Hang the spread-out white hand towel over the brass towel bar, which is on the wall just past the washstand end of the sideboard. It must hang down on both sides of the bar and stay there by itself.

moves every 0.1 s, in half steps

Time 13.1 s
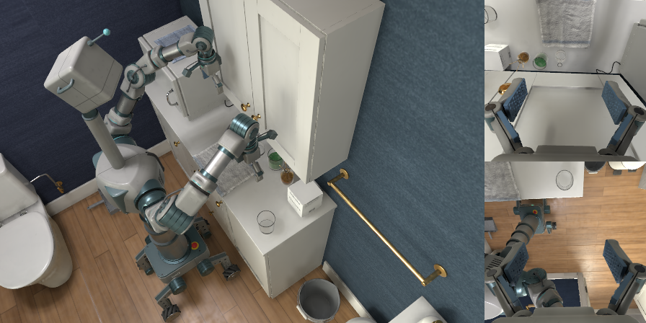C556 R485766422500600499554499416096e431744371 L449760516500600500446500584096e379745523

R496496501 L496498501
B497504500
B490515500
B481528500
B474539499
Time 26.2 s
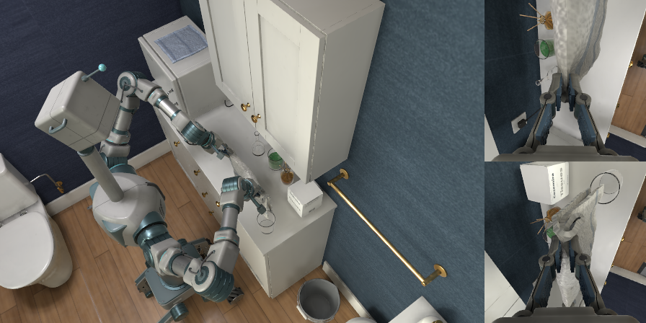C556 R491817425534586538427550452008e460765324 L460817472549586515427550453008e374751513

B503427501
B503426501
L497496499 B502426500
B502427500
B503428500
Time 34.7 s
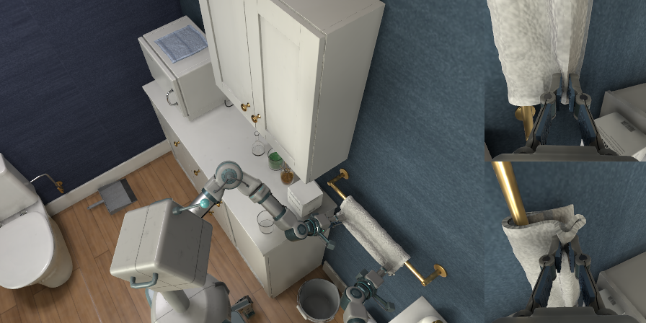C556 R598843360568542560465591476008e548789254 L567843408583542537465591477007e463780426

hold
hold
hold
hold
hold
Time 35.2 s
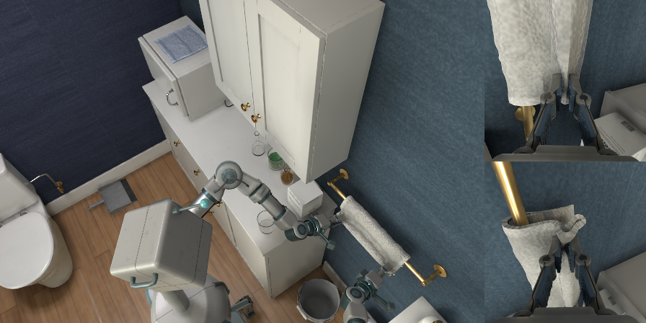C556 R598843360568542560465591477008e548789254 L567843408583542537465591477007e463780426

hold
hold
hold
hold
hold
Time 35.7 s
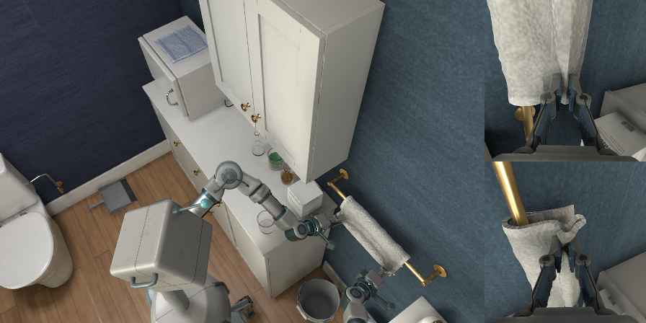C556 R598843360568542560465591477008e548789254 L567843408583542537465591477007e463780426

hold
R496496499500500500540 L496498501500500500540
hold
hold
hold
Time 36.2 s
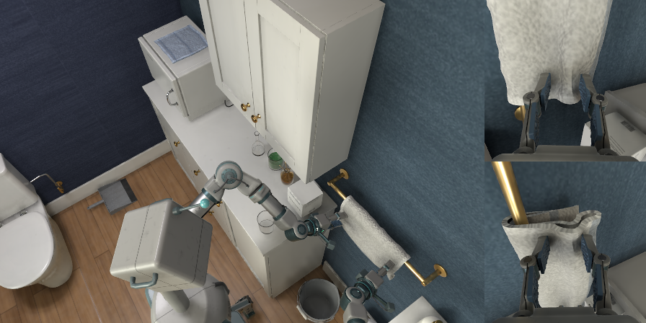C556 R598843360568542560465591477048e548789254 L567844408583542537465591477047e463780426

hold
hold
R491496497500500500540 L490494495500500500540
R477494487500500500540 L477492487500500500540
R461490477500500500540 L463490477500500500540
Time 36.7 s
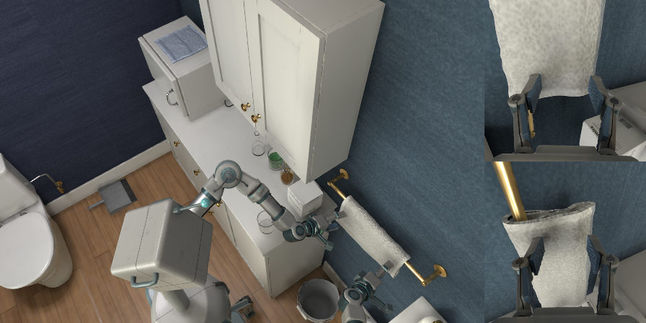C556 R595843358568542560465591477065e547789252 L564843406583542537464590477072e462779426

R450488470500500500539 L451490468500500500533
R444488466 L444488464e492484496
R439490463 L441488463e492480494
R434490459 L435488458e492480494
R428488456 L430488454e493480492
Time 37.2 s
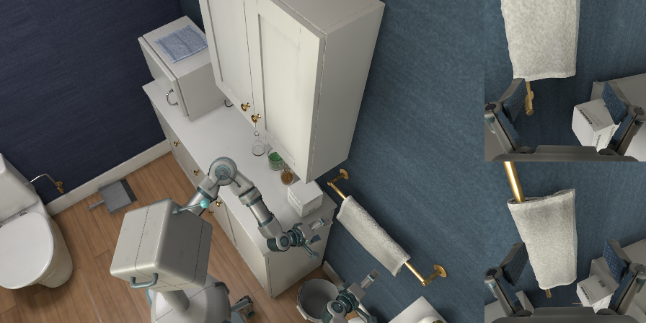C556 R580840348568542561465591477096e543790241 L548841396583542537464591477096e459774426

R439488463 L439488461
R466494480 L466492482
hold
hold
hold
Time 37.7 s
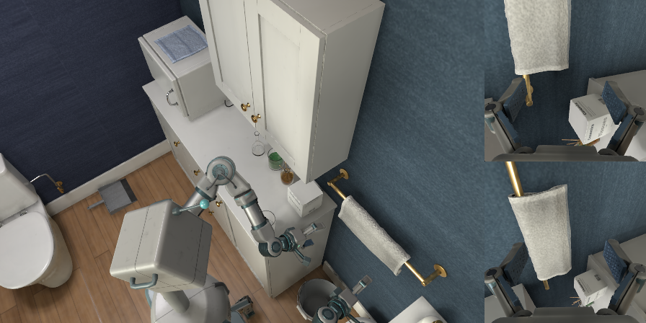C556 R574840344568542560465591477096e541791236 L543840392583542537464590477096e458772425

hold
L495496497
hold
R496496501 L497496499
hold
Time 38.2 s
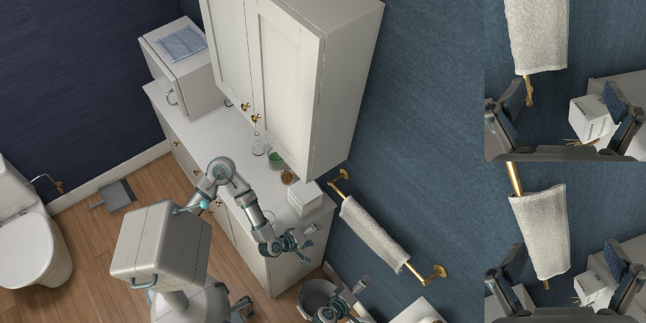C556 R574840344568542560465591477096e541791236 L543840392583542537464590477096e458772425

hold
hold
hold
hold
hold
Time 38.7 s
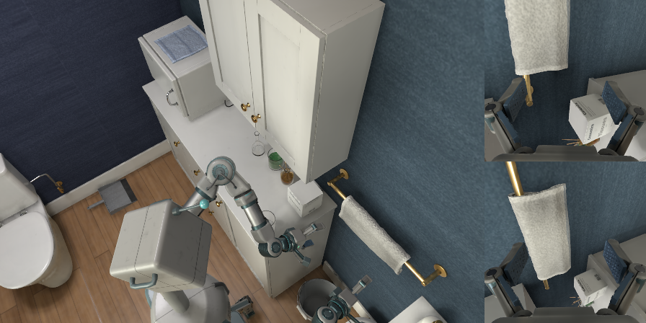C556 R574839344568542561465591477096e541791236 L543839392583542537464590477096e458771425

hold
hold
hold
hold
hold
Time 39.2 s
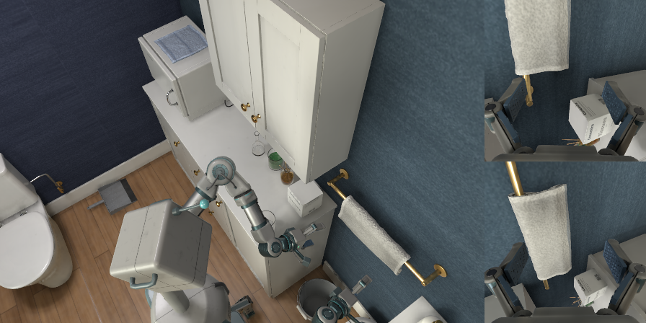C556 R574839344568542561465591477096e541791236 L543839392583542537464590477096e458771425

hold
hold
hold
hold
hold
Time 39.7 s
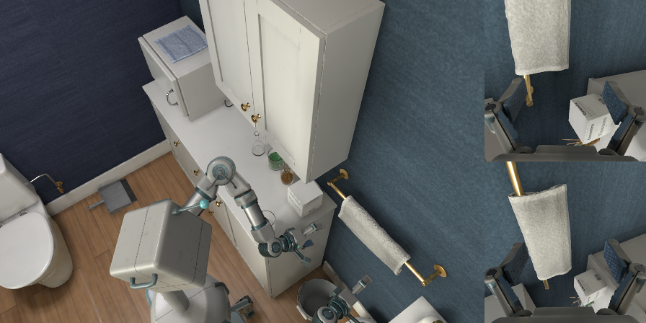C556 R574839344568542561465591477096e541791236 L543839392583542537464590477096e458771425

done
